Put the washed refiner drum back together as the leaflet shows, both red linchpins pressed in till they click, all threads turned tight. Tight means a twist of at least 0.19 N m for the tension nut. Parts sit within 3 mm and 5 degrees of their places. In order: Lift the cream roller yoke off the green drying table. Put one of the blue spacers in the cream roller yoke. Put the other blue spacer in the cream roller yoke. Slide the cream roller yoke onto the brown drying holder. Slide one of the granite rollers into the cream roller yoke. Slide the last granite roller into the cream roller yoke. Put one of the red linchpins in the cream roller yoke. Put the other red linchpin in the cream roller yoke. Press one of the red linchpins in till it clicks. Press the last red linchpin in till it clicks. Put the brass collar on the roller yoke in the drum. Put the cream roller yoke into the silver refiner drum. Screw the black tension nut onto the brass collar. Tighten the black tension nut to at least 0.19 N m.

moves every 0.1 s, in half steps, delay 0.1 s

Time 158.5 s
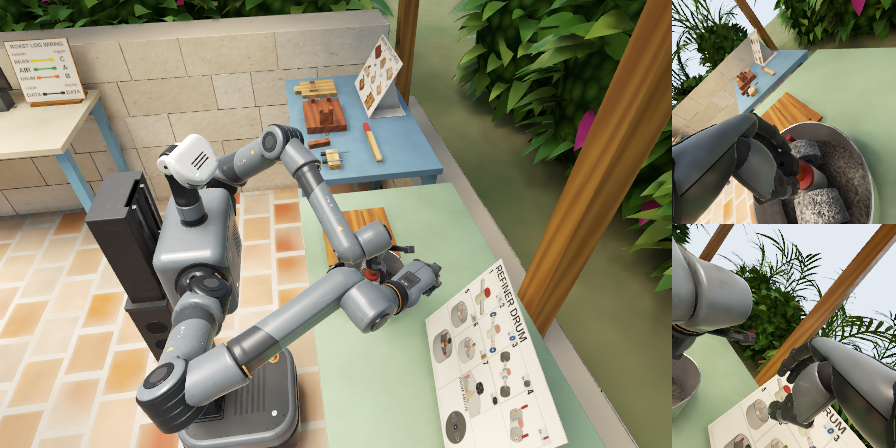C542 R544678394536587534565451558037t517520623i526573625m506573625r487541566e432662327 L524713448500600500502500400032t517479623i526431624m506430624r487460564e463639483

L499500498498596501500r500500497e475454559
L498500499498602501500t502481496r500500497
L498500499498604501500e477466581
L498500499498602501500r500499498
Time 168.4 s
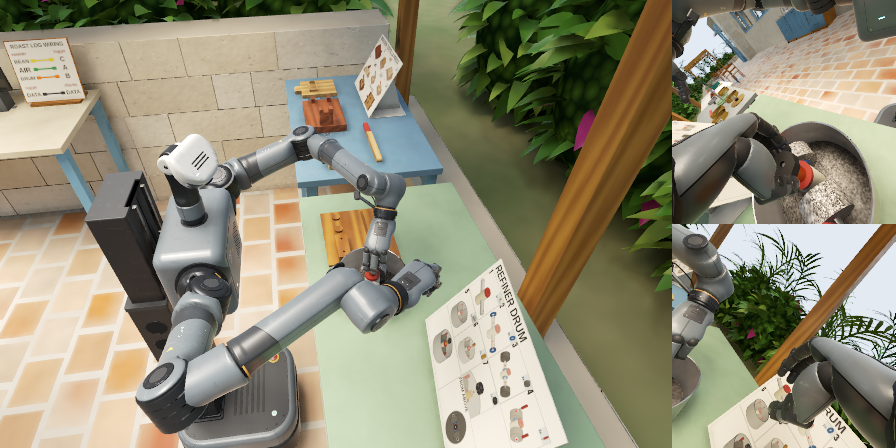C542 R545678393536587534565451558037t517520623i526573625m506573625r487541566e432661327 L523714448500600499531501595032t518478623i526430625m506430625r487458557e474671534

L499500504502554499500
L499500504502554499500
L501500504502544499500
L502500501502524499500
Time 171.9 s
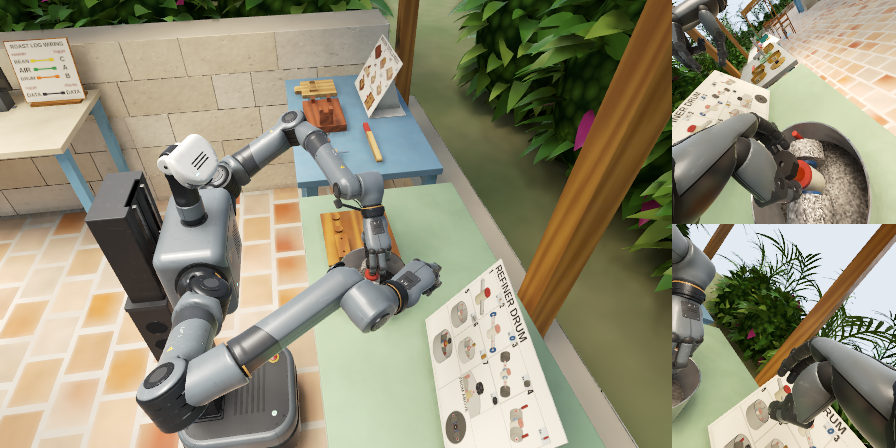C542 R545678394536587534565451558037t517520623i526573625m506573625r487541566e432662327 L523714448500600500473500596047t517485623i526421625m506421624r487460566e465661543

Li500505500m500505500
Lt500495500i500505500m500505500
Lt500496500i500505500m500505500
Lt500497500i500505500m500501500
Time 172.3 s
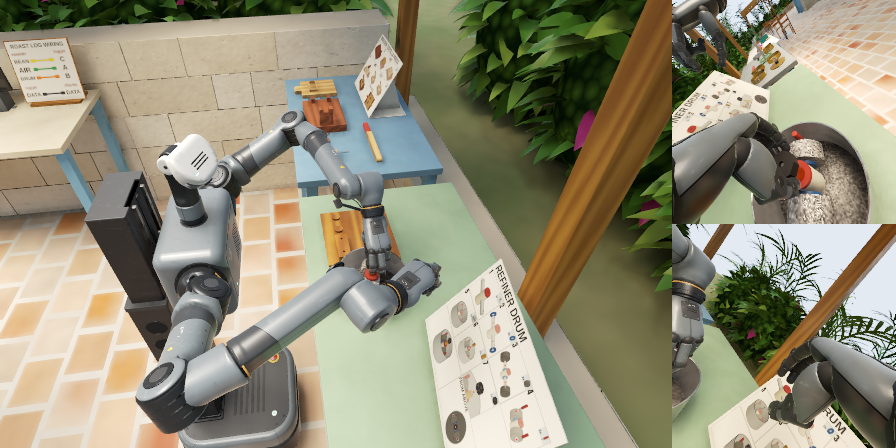C542 R544678394536587534565451558037t517520623i526573625m506573625r487541566e432662327 L523714448500600500474500596037t517480623i526427625m506426625r487460566e465661543

Lt500501500i500505500m500499500
Lt500491498m500505498
Lt501479495i499509498m500512497r500500497
Lt502477494i499510497m500512497
Lt502476494i499511497m500512497r500500497
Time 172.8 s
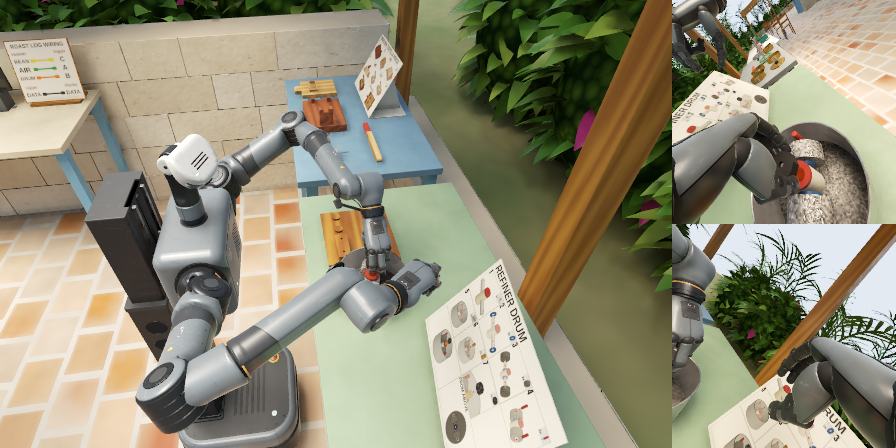C542 R544678394536587534565451558037t517520623i526573625m506573625r487541566e432662327 L523714448500600500474500596033t517478623i526430625m506428624r487460565e465661543

L501500502500506500500t503474492i499512496m500513495r500500497
L502500501500524500500t503471491i499513497m500515495r500500497
L502500499500538500500t503470490i499514496m500516494r500500497
L500500500500542500500r500500497e521520480
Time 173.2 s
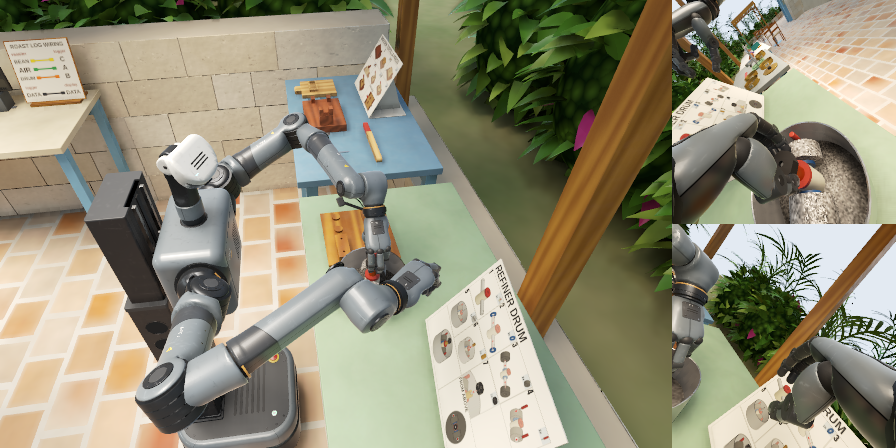C542 R544678394536587534565451558037t517520623i526573625m506573625r487541566e432662327 L523714448500600500486500599031t519476623i526430624m506428624r487460561e466663542

L502500499500538500500m500515495
L502500499500522500500
Lt496472490r500499499
hold
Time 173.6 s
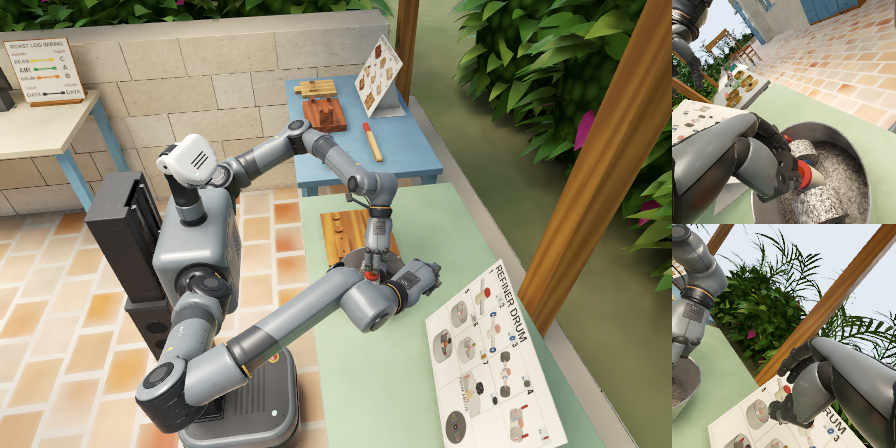C542 R544678394536587534565451558037t517520623i526573625m506573625r487541566e432661327 L523714449500600500506500600029t523475623i526431624m506429624r487460558e470667539

hold
Lt497483495i499508498m500509497
Lt499497500i500501500m500502500
Lt500501500i500499500m500499500
Lt500501500i500499500m500499500
Lt499501500i500498500m500498500
L500500500t499502500i500498500m500498500
Lt497508500i501492500m500493500r500501503
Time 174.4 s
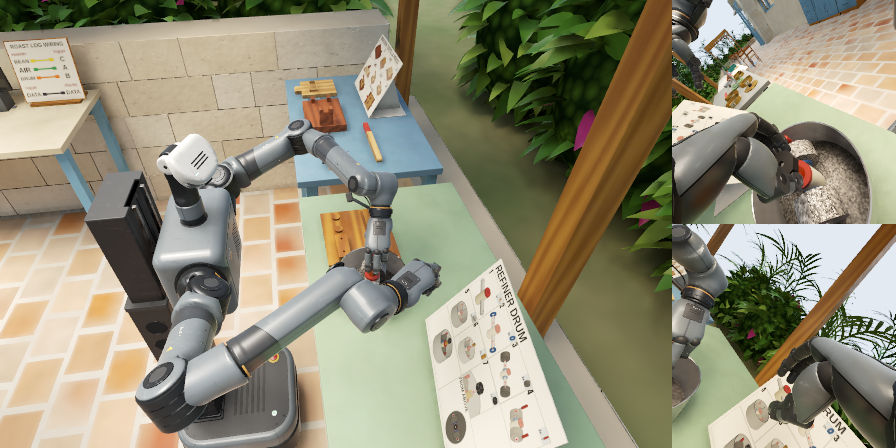C542 R544678394536587534565451558037t517520623i526573625m506573625r487541566e432661327 L523714448500600500507500600034t523478623i526428624m506427624r487459558e470667539

Lt495510500m500493500r500501505
Lt496506500m500496500r500501506
Lt497502500m500499500r500500505
Lr500500504
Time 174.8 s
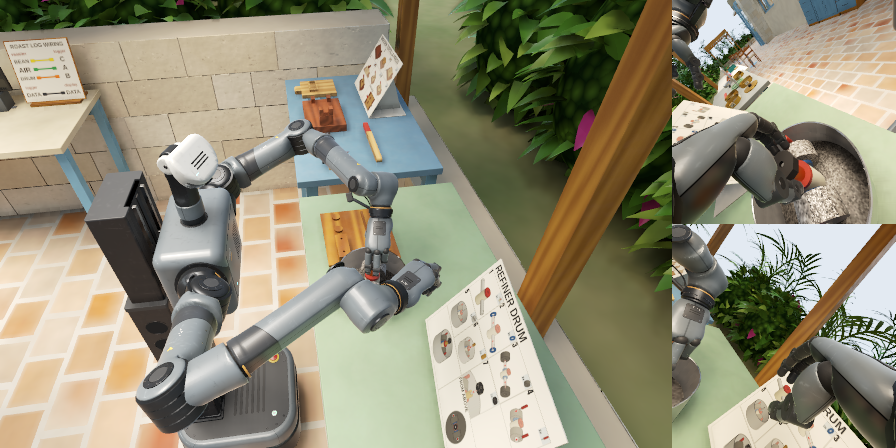C542 R544678394536587534565451558037t517520623i526573625m506573625r487541566e432661327 L523714448500600500507500600049t519487623i526421624m506420624r487460563e470667539

hold
hold
L500480500
L499460502
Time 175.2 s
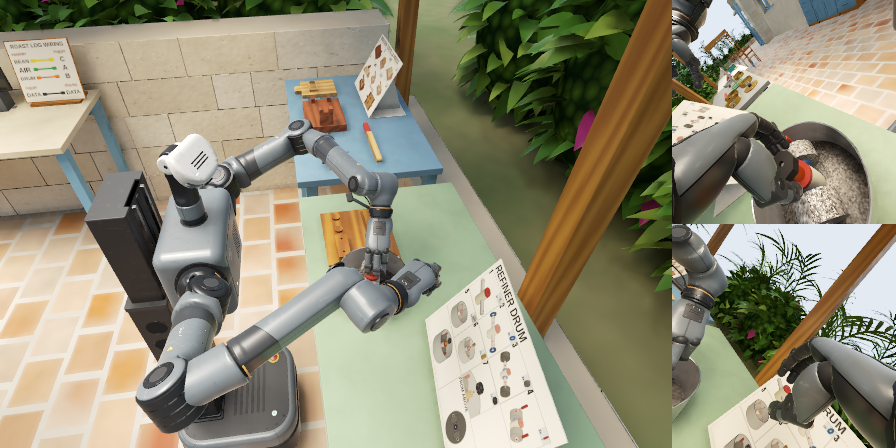C542 R544678394536587534565451558037t517520623i526573625m506573625r487541566e432661327 L523714448500600500507500600050t517487623i527421624m506420624r487460566e470667539

L491442507496498499500
L481436514490496501500e475480528
L464450527478492502500
L451470539469488500500
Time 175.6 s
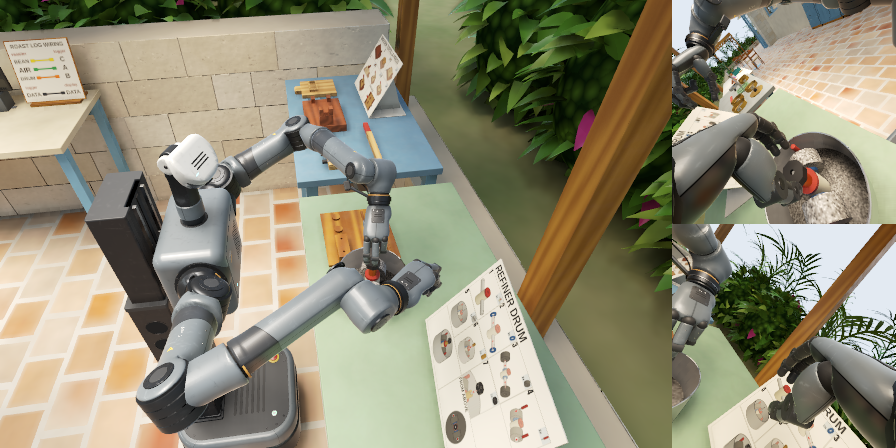C542 R545678394536587534565451558037t517520623i526573625m506573625r487541566e432661327 L521703450500600496506504600050t517487623i527421624m506420624r487460566e467664541

L446482544465488501500
L443482543465488501500
L445484540465488501500e413516570
L446486538467488501500e412512558
